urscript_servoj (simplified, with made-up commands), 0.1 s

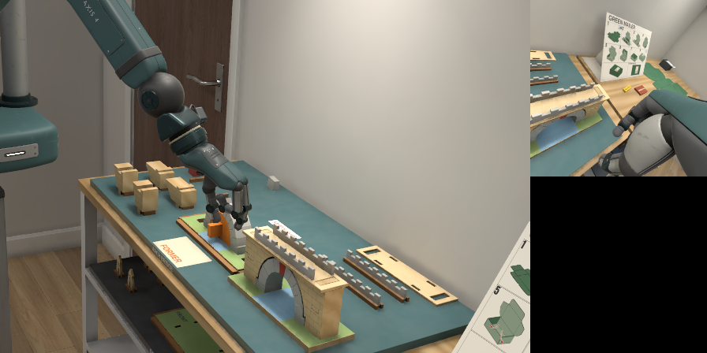R joints -34 31 107 3 14, 538 349 220, -6 14 -99, 92 38 0, 17, tips 15 25 125, 16 69 125, 6 44 74. Torso joints 731. Base. Camera 1521 -274 732, -77 54 -35, 55 83 7
servoj([-0.5934, 0.5438, 1.8750, 0.0601, 0.2508])
rq_move(211)
set_thumb([0.015, 0.025, 0.125])
set_index([0.016, 0.069, 0.125])
set_middle([0.006, 0.044, 0.074])
set_torso([0.731])
set_base([0.000, 0.000, 0.0000])

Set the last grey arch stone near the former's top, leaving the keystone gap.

rq_move(210)
set_index([0.015, 0.070, 0.126])
set_middle([0.006, 0.043, 0.074])
set_base([0.000, 0.000, 0.0573])
